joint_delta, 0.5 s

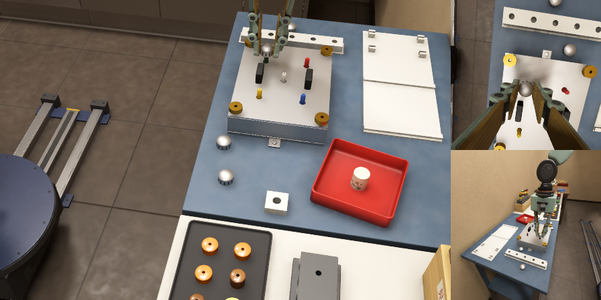R joints -9 51 94 0 34 98, 857 125 99, 0 0 -100, 100 0 0, 29. Torso joints 227. Camera 916 -806 782, -10 66 -74, 99 17 1

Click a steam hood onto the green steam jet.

R500514499500487500472
